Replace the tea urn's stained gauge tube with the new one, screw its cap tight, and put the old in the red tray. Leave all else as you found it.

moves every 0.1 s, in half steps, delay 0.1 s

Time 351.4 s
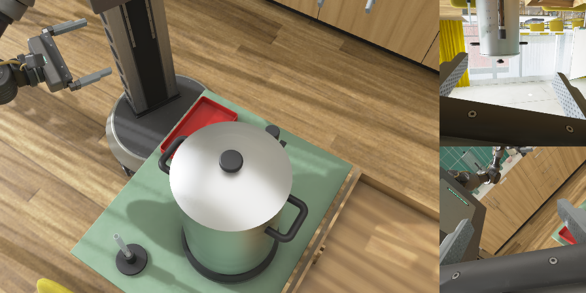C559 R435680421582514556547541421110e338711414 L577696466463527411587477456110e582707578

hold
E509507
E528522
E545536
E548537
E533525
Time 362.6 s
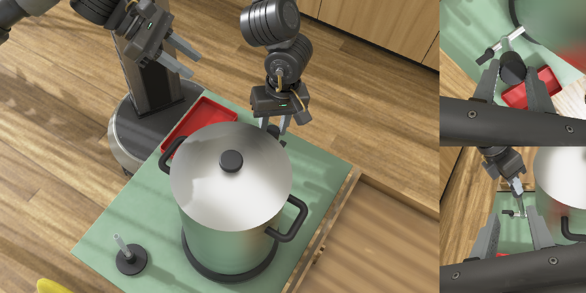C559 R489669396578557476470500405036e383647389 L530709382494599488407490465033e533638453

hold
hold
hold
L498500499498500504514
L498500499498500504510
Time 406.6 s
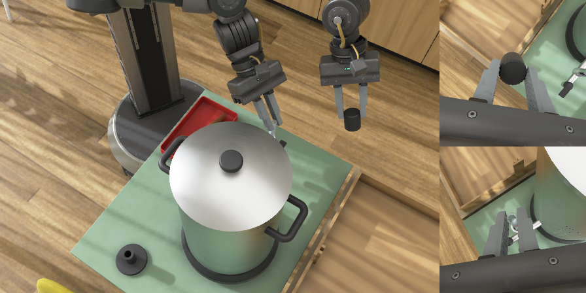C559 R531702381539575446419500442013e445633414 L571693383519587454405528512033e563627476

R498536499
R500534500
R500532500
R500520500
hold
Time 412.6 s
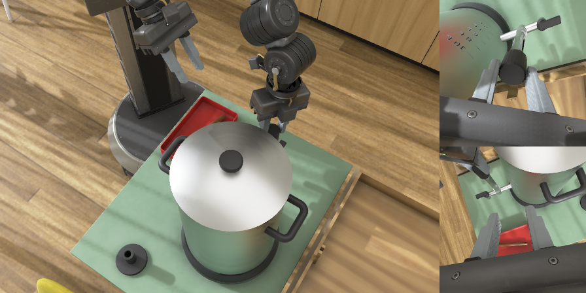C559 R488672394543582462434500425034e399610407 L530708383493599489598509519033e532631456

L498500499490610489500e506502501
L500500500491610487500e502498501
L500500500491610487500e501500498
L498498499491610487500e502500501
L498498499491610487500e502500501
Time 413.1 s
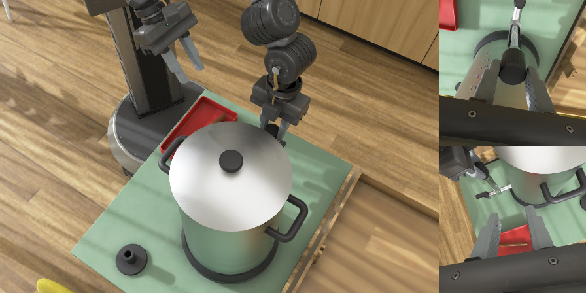C559 R488672394543582462434500425034e399610407 L530709383492599489576499436033e533631456

L498498499489610486500e504498502
L498500499489604486500e505498503
L498500499491566491500
L498498499495526496500
hold
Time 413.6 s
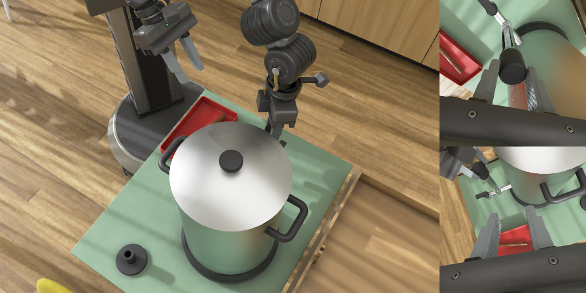C559 R488672394543582462434500425034e399610407 L530709382493599490508490401033e532631456

hold
L498498499496500500514
L498498499496500500511
hold
hold
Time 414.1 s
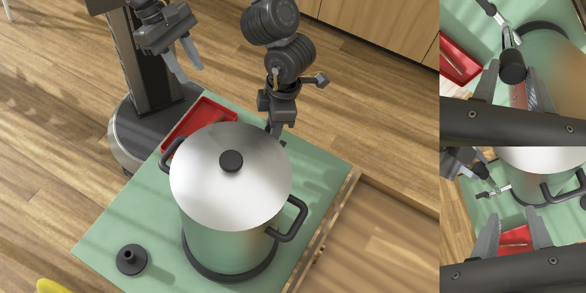C559 R488672394543582462434500425034e399610407 L530709382493599489508489401047e533631456

L502498501499492502500
L502500501502456505500
L501500498506416510500
L500500500509394513500
L500500500509390513500
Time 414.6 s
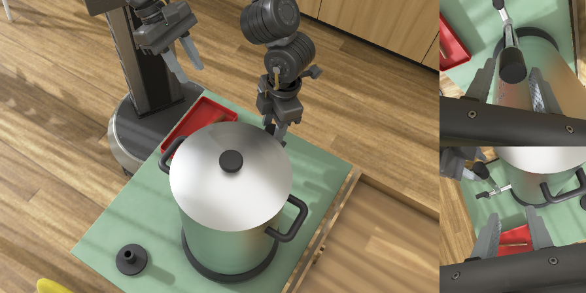C559 R488672394543582462434500425034e399610407 L530708382492599488554494416044e533634455

L499500502509390513500
L499500502510390511500e491518491
L499500502510388511500e493506497
L498500499507390512500e496500498
L500500500507390512500e500500500
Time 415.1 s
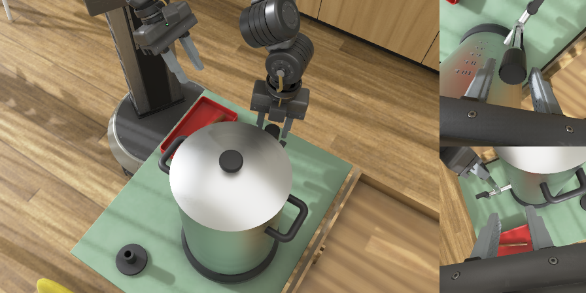C559 R488672394543582462434500425034e399610407 L530708382493599489600507500044e532637453

L500500500509390513500e498500499
L500498500509390513500e496500498
L500500500509390513500e500502500
L500500500509390513500e502502501
L500500500509388513500e502500501
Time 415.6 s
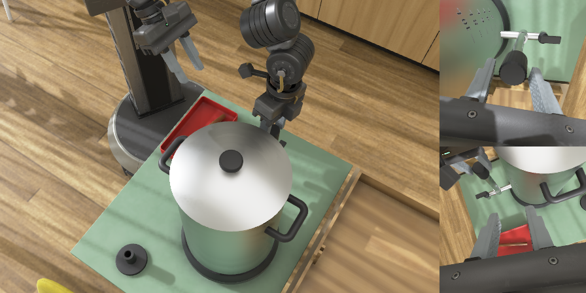C559 R488672394543582462434500425034e399610407 L530708382491599489553513584044e532637453

L500498500507390512500e504502500
L499498502507390512500e504500500
L499500502509390513500e504498502
L500500500509388513500e503494504
L500500500509390513500e502498501
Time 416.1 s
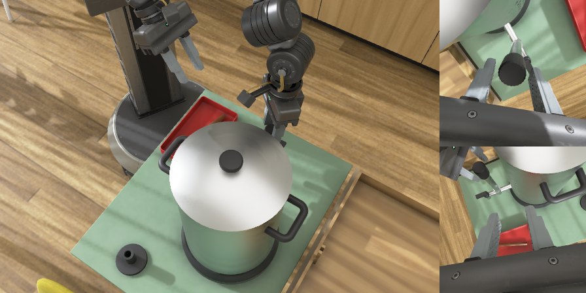C559 R488672394543582462434500425034e399610407 L530708382491599489467508594044e533637453

L500498500509390513500e502502501
L500500500509390513500e502502501
L500500500509388513500e504498502
L500498500509390513500e502500501
L500498500507390512500e504498502
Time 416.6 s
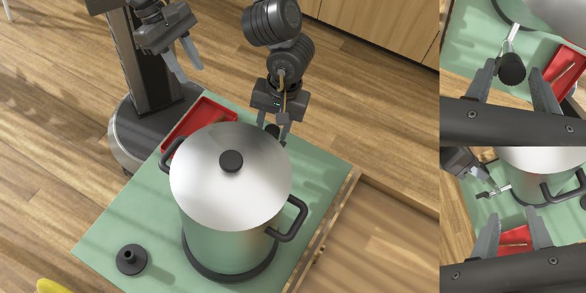C559 R488672394543582462434500425034e399610407 L530708382491599488403494523044e533637454

L500500500507390512500
L502498501507396512500e503504499
L501500503506434510500
L499500502503474504500
hold
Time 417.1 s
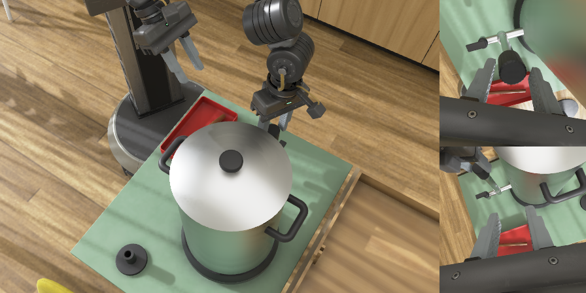C559 R488672394543582462434500425034e399610407 L530708382492599488416487447044e534638454

hold
hold
L500500500500500500460
L502500501500500500460
L500500500500500500460
hold
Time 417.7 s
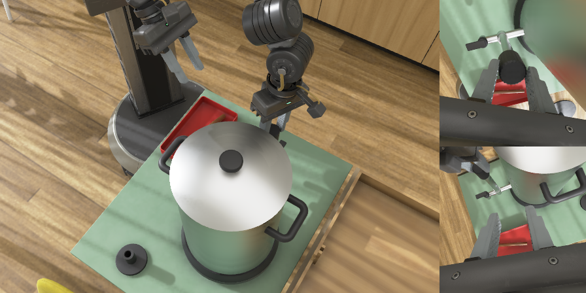C559 R488672394543582462434500425034e399610407 L530708382492599488416487447034e534638454

L498500499499524497500
L498500499495566493500e505480509
L498500499492600489500
L498500499491610487500
L498500499491610487500
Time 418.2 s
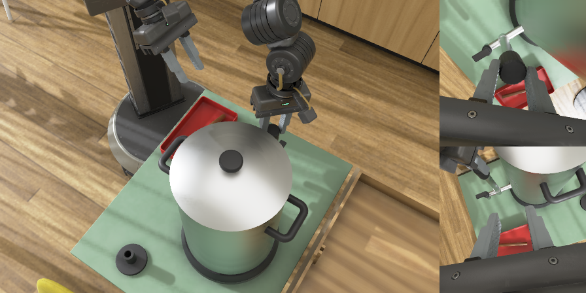C559 R488672394543582462434500425034e399609407 L530708382491599488401491494033e534634455

L498502499491610487500
L498502499491610487500e498490504
L498502499490612484500e497498501
L498500499489610486500e498500499
L498500499489610486500e498500499
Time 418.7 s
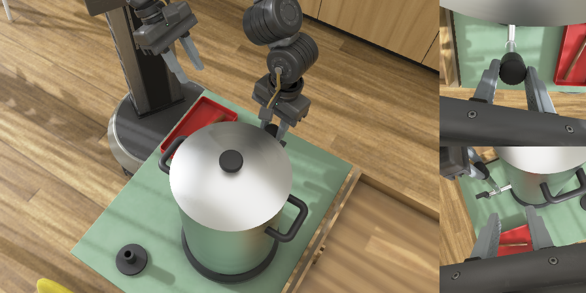C559 R488672394543582462434500425034e399610407 L530708382491599489433502574033e533632456

L497500501489610486500e500498500
L498500499487610485500e502498501
L498498499489610486500e501498503
L497498501488610488500e507500503
L497498501487610489500
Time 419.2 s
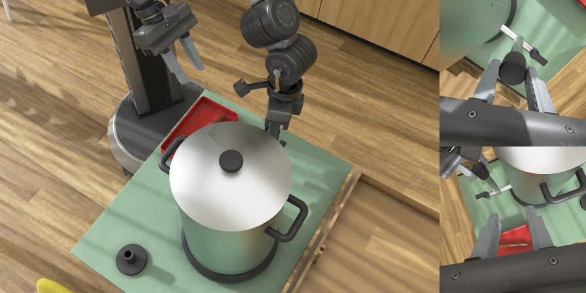C559 R488672393543582462434500425034e399610407 L530709382492599491535511593033e531632455

L500498500487612489500e511496505
L500498500488612488500e508502502
L500498500490610489500e508502502
L500498500490610489500e507498503
L500498500490610489500e504498502
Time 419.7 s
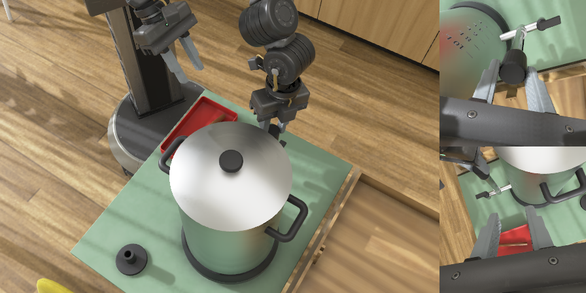C559 R488672394543582462434500425034e399609407 L530709382493599490595510529033e532632455

L499500502491612487500e502498501
L499500502491610487500e504496502
L500500500491610487500e502498501
L500498500492612485500e501500503
L500498500490610484500e499496502
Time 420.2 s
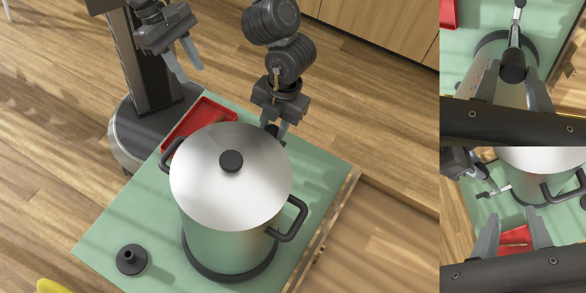C559 R488672394543582462434500425034e399610407 L530709383492599489570498429033e533631456

L500498500490610484500e503494504
L500498500490588489500
L498498499492546494500e507496503
hold
hold
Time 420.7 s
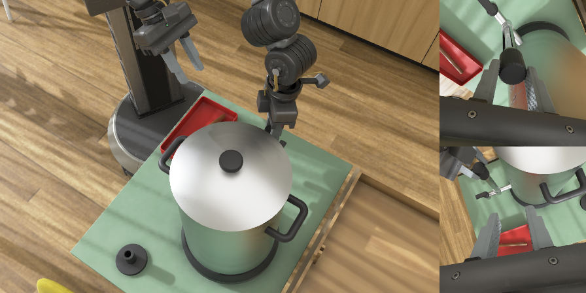C559 R488673393543582462434500425034e399610407 L530709382492599490508490401033e532631456

hold
L498496499496500500515
L500496500496500500511
hold
L500498500
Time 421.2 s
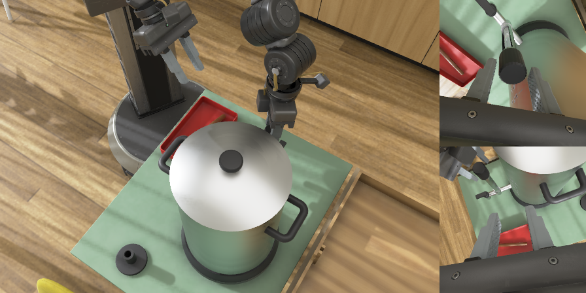C559 R488672394543582462434500425034e399610407 L530709382492599489507489401044e533631456

L500500500500492500500
L501500498505454504500
L499500497506416510500
L498500499507394512500
L499500502507390512500
